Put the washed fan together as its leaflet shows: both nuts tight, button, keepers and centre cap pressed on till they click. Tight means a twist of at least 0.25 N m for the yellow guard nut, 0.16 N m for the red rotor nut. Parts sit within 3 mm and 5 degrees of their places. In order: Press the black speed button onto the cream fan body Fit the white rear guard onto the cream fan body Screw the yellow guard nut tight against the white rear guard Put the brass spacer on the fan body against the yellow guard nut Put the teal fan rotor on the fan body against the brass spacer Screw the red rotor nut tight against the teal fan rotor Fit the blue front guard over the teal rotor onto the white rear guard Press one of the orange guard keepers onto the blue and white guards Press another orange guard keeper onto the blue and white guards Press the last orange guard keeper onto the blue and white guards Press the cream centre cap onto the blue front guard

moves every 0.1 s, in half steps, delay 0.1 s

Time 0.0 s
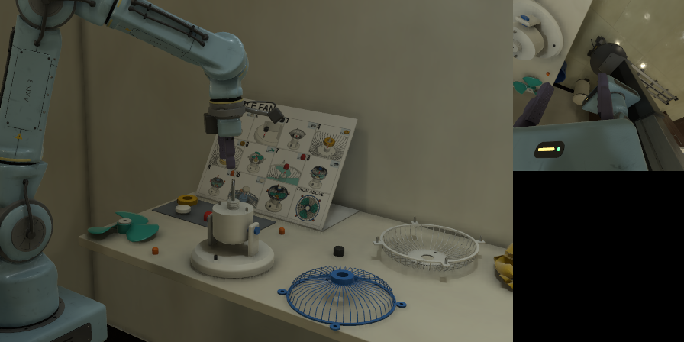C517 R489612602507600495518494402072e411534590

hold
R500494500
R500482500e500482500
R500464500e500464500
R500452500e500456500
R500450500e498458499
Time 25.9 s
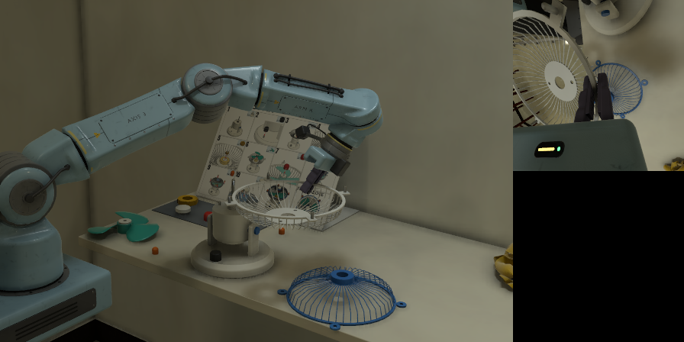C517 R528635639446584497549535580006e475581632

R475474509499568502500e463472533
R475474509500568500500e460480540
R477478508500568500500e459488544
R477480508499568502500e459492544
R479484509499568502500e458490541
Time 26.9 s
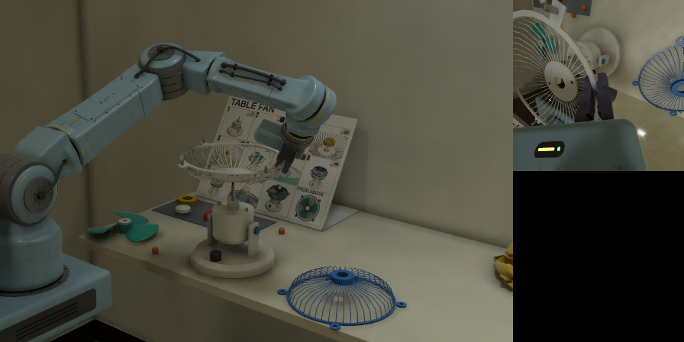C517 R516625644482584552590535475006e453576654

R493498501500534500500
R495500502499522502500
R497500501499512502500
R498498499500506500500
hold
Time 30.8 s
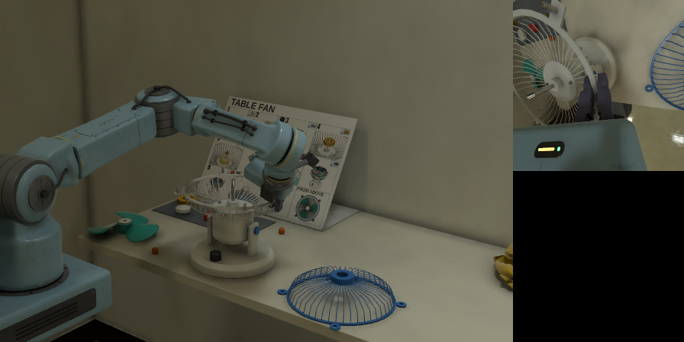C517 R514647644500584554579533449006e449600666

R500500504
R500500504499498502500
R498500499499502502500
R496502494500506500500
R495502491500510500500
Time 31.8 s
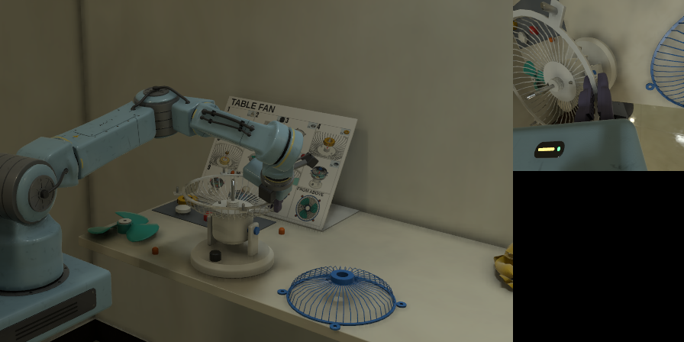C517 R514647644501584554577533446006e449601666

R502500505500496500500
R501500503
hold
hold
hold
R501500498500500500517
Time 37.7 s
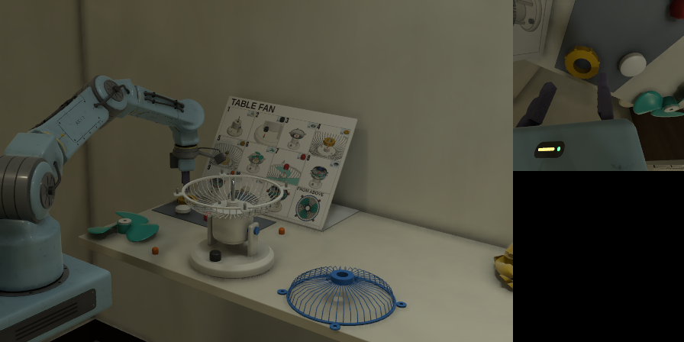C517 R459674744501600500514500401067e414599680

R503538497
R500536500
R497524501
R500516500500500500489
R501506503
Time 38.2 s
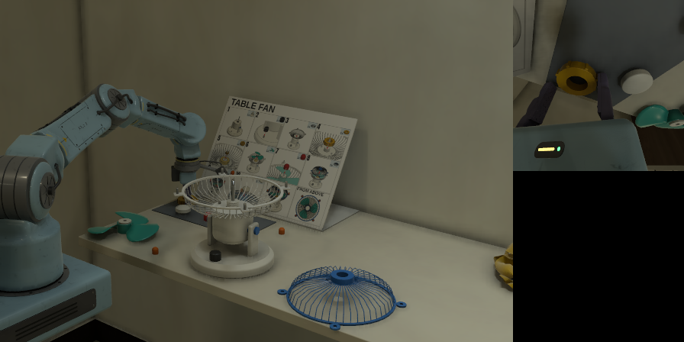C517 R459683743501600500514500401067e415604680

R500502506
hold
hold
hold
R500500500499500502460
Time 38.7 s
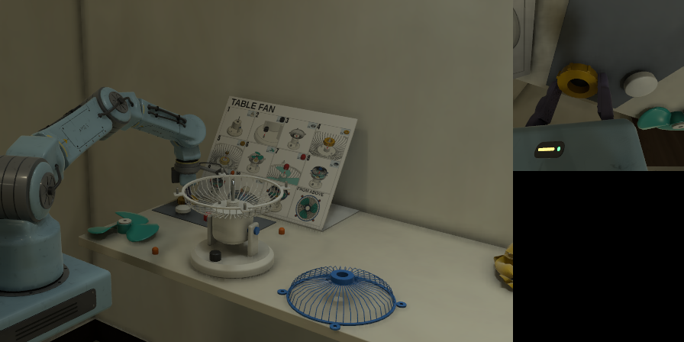C517 R459683744501600500514500401056e416606681

R500500500499500502460
R500500500500500500460
R500500500501500498490
R500500500500500500490
R500500500500500500490
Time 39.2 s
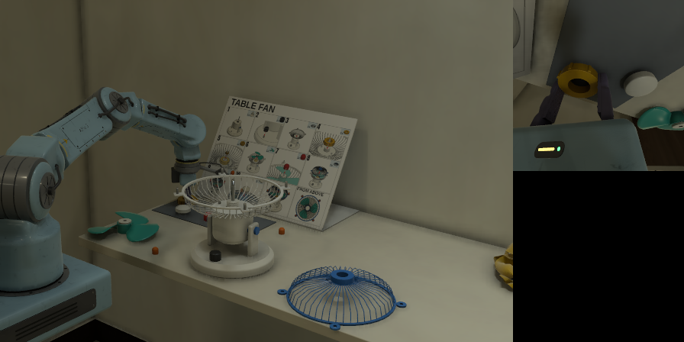C517 R459683744501600500514500401051e416606680

hold
hold
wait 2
R500490500
R501480498
R503468493
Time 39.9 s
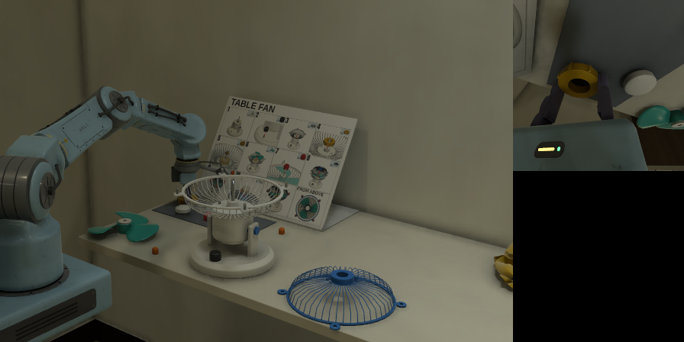C517 R459682744500600500514500401051e416605680

R505460483
R510452470
R513448458
R513452456e501426481
R510464463e511438478
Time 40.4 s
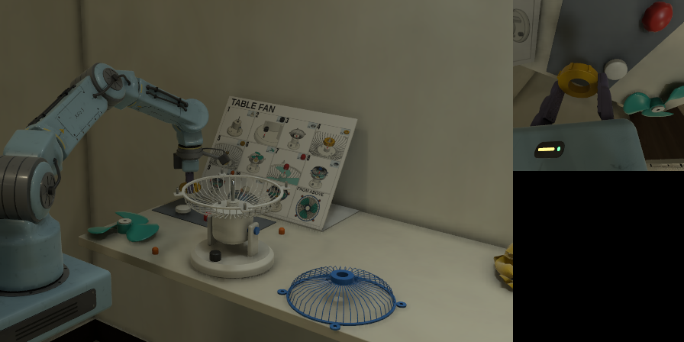C517 R462670737500600500513500401051e414591678

R508478475e513458484
R504486484e509474488
Re505488493
R501498498
hold
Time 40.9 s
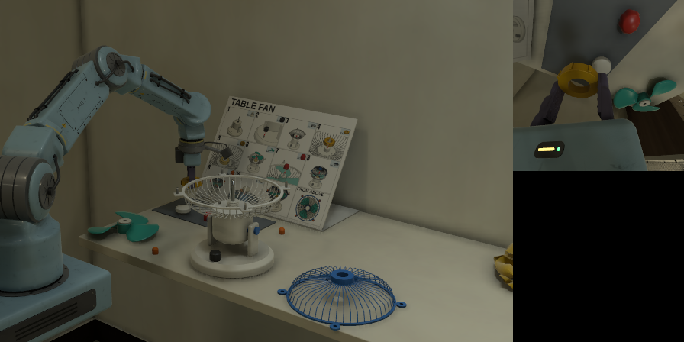C517 R463666731500600500514500401051e416581674

hold
R501494492
R503486482e506474490
R509472467e517450474
R514460449500502500500e524432462
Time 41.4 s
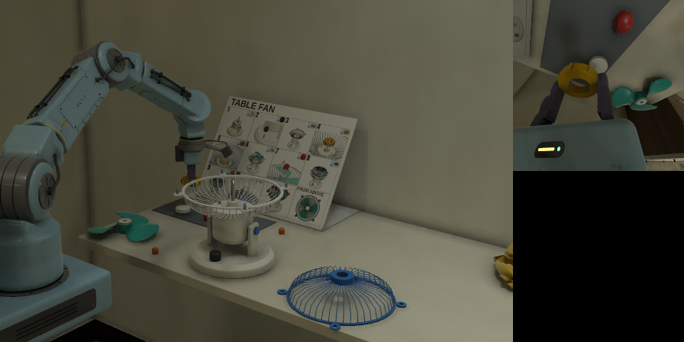C517 R463664729500600500514500401051e416578673

R518446432e523418449
R518438423e518416443
R520436418500502500500e514418439
R521436414497504501500e516422433
R521436414497506501500e514428432
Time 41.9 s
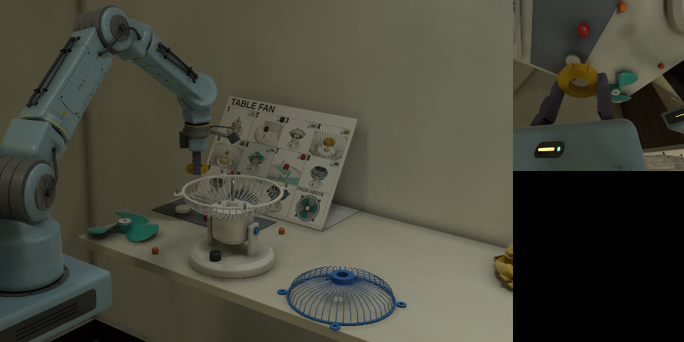C517 R468649709500600500512500401051e421557659

R525438411500506500500e507434434
R526444409500506500500e504442435
R531450407499508502500e514446428
R535460402499510502500e517454431
R539472403498514499500e513464441
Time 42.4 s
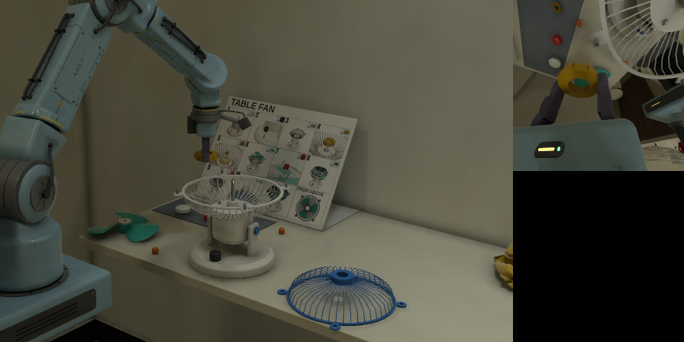C517 R475634684500600500506500400051e424539641

R540486404498516499500e513474451
R546494402500516500500e522478451
R542500411500514500500e527484453
R537504424500514500500
R528508440500512500500
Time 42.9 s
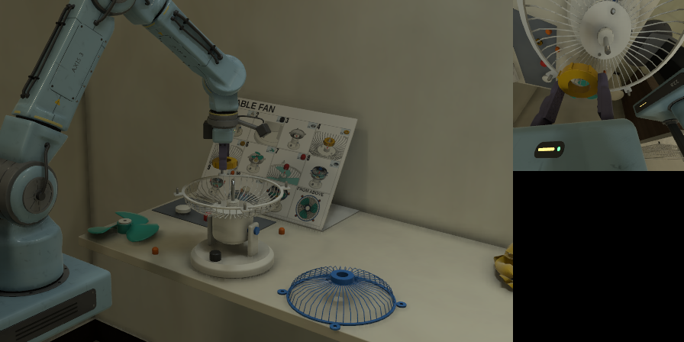C517 R485631659500600500492500400051e429532626

R521510452498508499500
R512522470498504499500
R505536487500502500500e526510495
R501546496e530514501
R503544499
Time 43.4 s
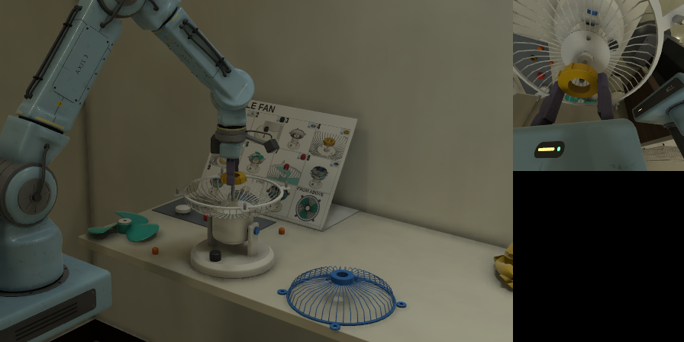C517 R489637650500600499486499401051e435533622

R499534502
R500520500
R500508500
hold
R500500500
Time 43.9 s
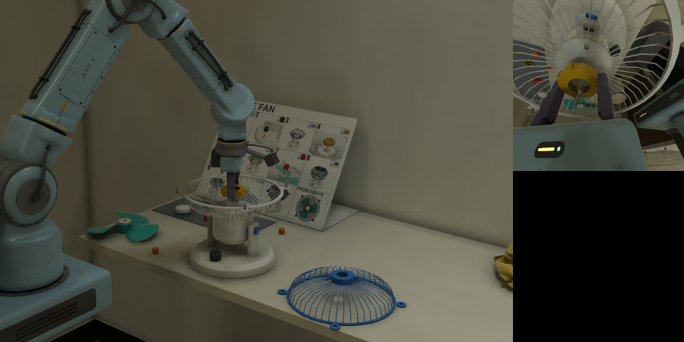C517 R489644650500600499486499401051e439535624

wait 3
R500504500
R499508497500502500500
R499510497e513504490
R501512498
R503514499502500501500
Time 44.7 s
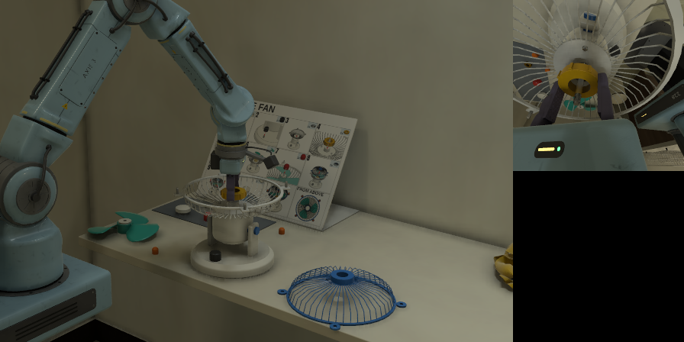C517 R489645650500600499486499401051e440536623

R499514502
R500512500
R500508500
R501506498
hold
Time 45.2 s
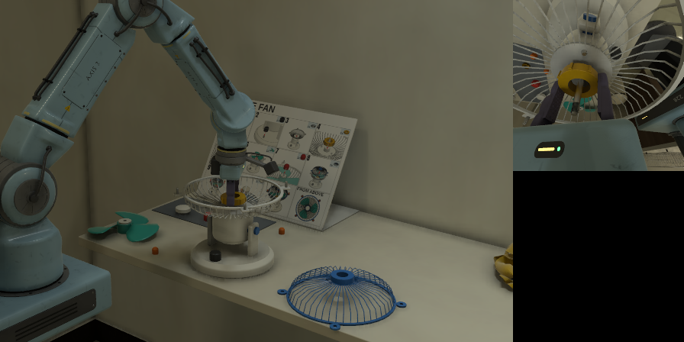C517 R489648650499600500486500401051e442537623

hold
hold
R496502500498522499500
R490502503498550499500
R487502506500578500500
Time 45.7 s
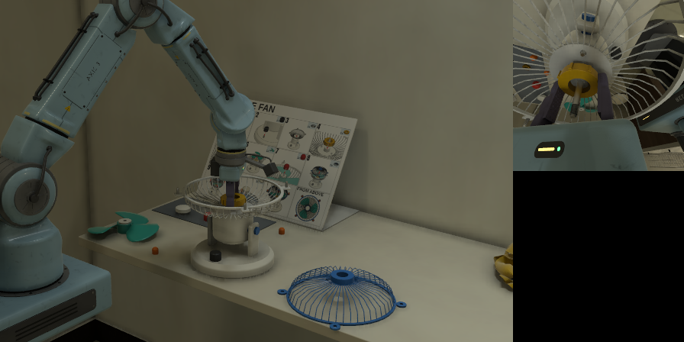C517 R489649650500600500480500402051e442537624

R483502510500598500500
R481502514498608499500e463506545
R485502516498608499500e459510548
R488502519498610499500e461514549
R492502520498610499500e463518550
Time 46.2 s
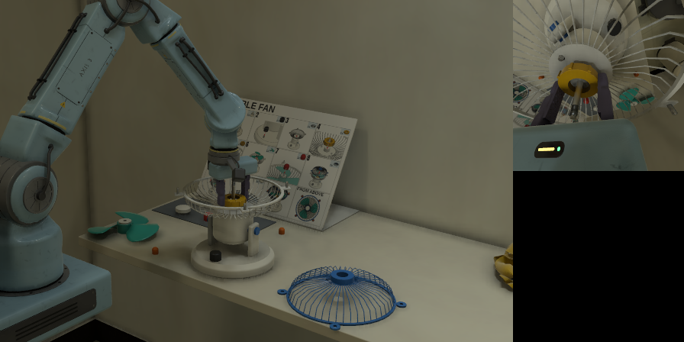C517 R485649653500600500412500453051e433538633

R496502522498610499500e464522552
R500502522498608499500e466528553
R504502521498610499500e469534556
R507502520498608499500e471538555
R512502518497610501500e476542555
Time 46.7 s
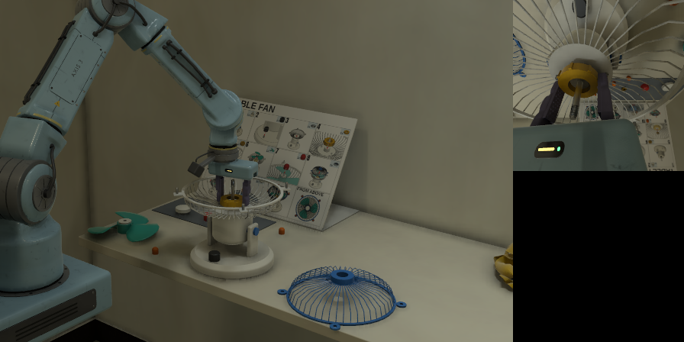C517 R485649659500600500414500551051e425545647

R517502516498610499500e479548552
R519502512498608499500e483550549
R520502508498608499500e487554549
R523502503498608499500e490554546
R524502499498606499500e496556542
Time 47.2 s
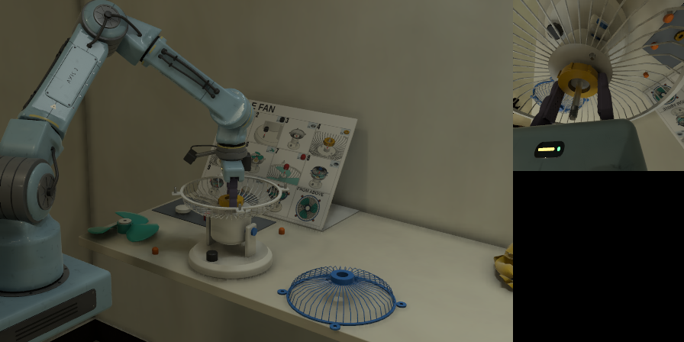C517 R490649662500600500500500600051e420556660

R522502494497606501500e498556538
R522504489497608501500e499558534
R517504483497610501500e501558530
R514504480497610501500e502558529
R511504478497608501500e502556527
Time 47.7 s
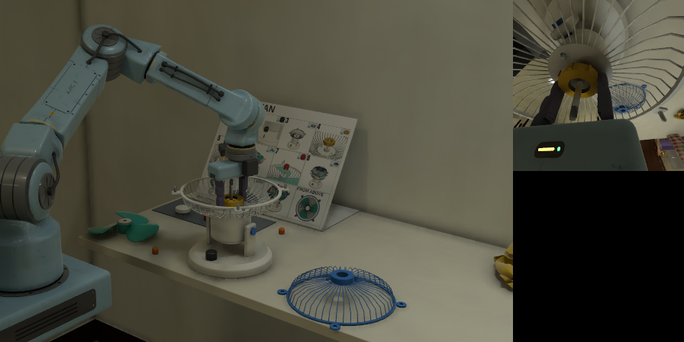C517 R495649660500600500585500553051e419571669

R507504477497604501500e501554524
R504504480497586501500e499544519
R501502486497562501514e502530512
R502502490499532502512e504518506
R505502493e506510502
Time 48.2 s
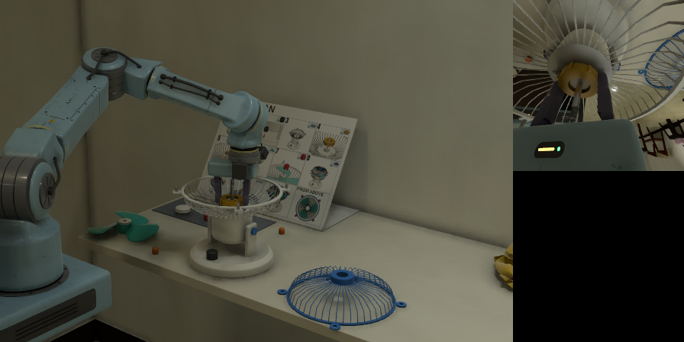C517 R496649655500600500596500471051e419582674

R504498495498502499500e505498498
R505496498498496499500e503494497
R503496503500476500500e504488495
R502500512499454502500
R501500520499424502500
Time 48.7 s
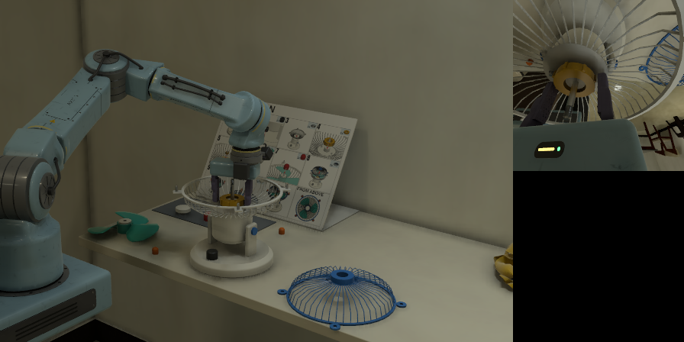C517 R497649654500600499596500474063e420582674

R499500525502402501500
R493498527502394501500e499450476
R487498527500392500500e496454477
R482500523500392500500e497452475
R480500518500394500500e498450471
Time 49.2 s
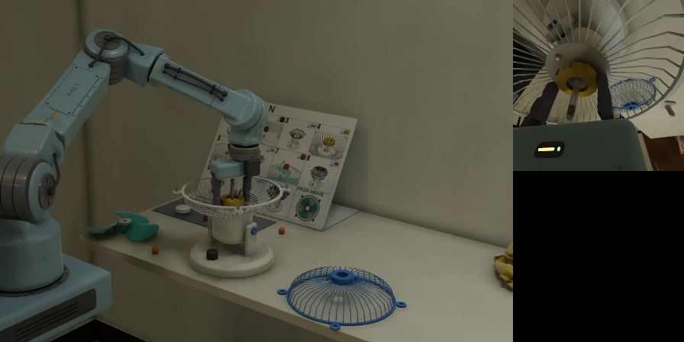C517 R496649660500600499582501557063e420570668

R477500515500392500500e499450470
R473498509499392502500e501450466
R471498502499392502500e502448462
R471500497502392501500e506450459
R473500491502392501500
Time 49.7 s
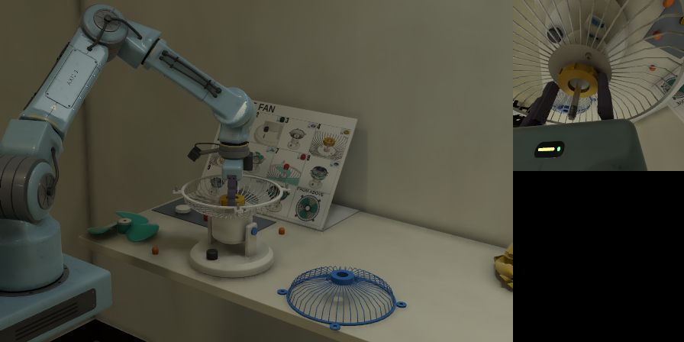C517 R490649664500600499494501600063e420556660

R475498486500392500500
R480498481500392500500
R483498478500392500500
R489500474500392500500e523468453
R491500473500392500500e525474454
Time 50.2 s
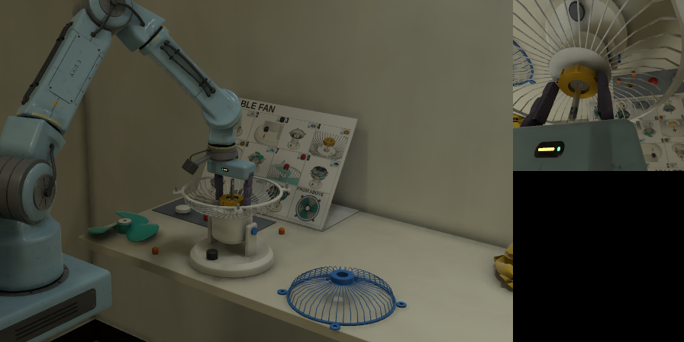C517 R484649659500600500412500547063e425544646

R500500474500394500500e530476452
R507498473500394500500e535480449
R510500474499394502500e536484452
R514500475501392503500e537490455
R521500480502394501500
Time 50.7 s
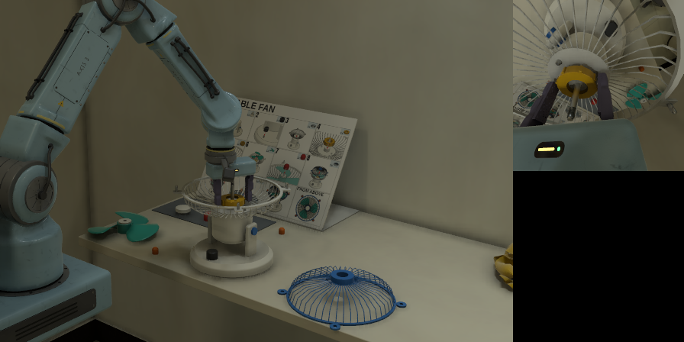C517 R484649652500600499414499449063e433538633

R523498485502396501500
R519500490500416500500
R515500495500438500460
R507500503500468500460
R504500506500490500460
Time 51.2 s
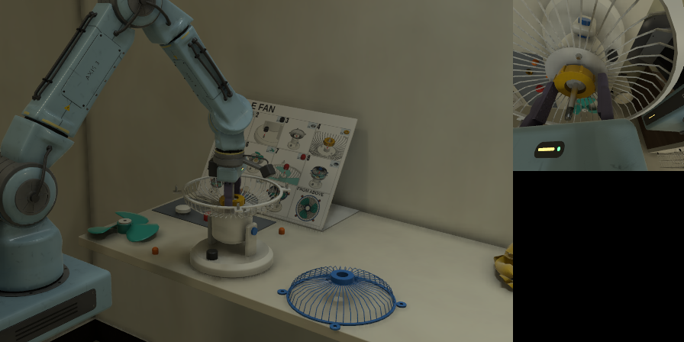C517 R489649649500600499482499402063e442537623

R500500506500500500460
R500500500500502500460
R500500500500502500490
R500500500500500500490
R500500500500500500490
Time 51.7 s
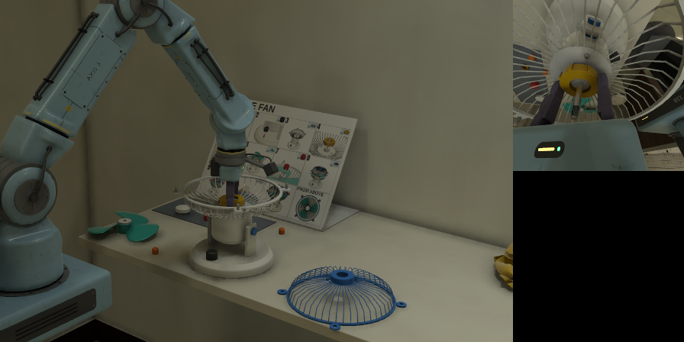C517 R489649650500600499486499401051e442537623

hold
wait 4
R496502500500524500500
R488502502500550500500
R484502507500576500500e473500530
R480502512500598500500e465504540
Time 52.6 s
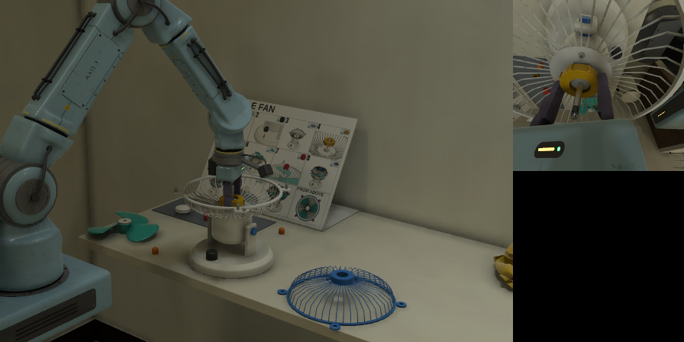C517 R488649650500600499461499408051e441537625

R483502517500606500500e464506542
R486502520500608500500e464510546
R491502522500606500500e466514547
R495502524500610500500e466520549
R501502524498608499500
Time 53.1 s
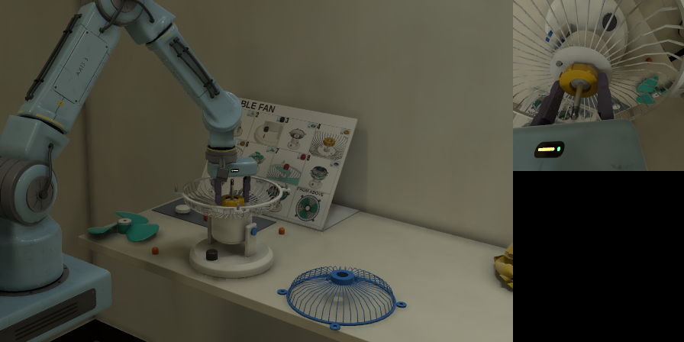C517 R483649655500600500402500482051e431539636

R506502524498608499500
R513502522500610500500
R515502521500610500500e476538555
R519502516499608497500e476544555
R523502513498608499500e482546551
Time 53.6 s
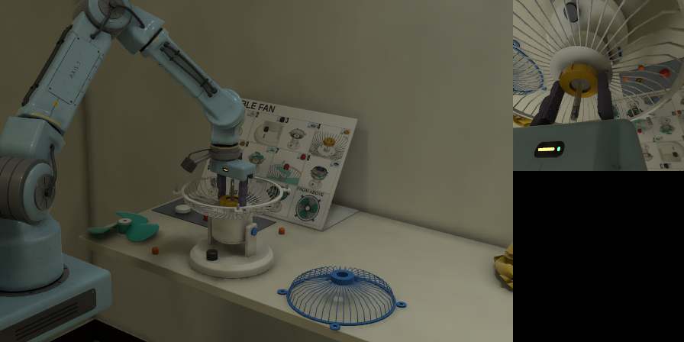C517 R485649661499600500434500575051e423547650

R525502508498608499500e487550549
R526504504498608499500e488552547
R525504497496606499500e492554542
R525504493496608499500e494556541
R525504486496610499500e498556538
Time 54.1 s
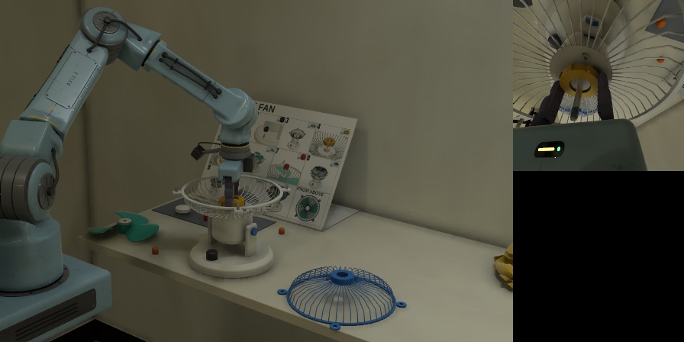C517 R492649662500600500530500596051e420559662

R522504483498608499500e501556535
R517504479497608501500e500556532
R512504475497608501500e502558529
R509504473497608501500e500556526
R505504472497606501500e499554523
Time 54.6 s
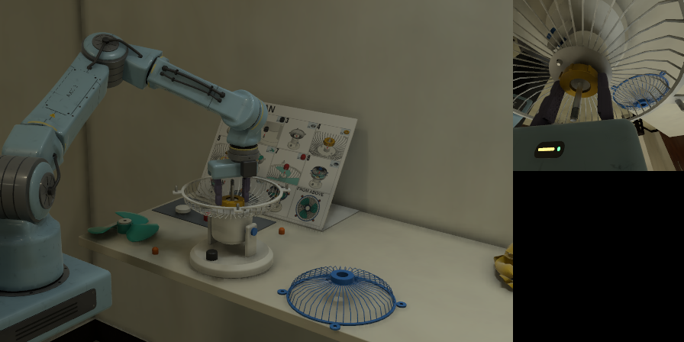C517 R496649658500600500597500525051e419573670

R501504477497586501500
R498504482497564501514
R501502487500534500511
hold
R503498497
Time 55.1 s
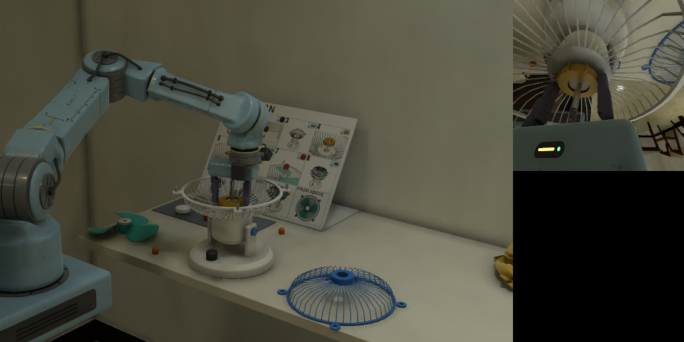C517 R496649654500600500594500466062e419583674

R504498500497496501500
R505498504499476502500
R504500510500452500500
R502500518500424500500e501468487
R498498527500402500500e500458483
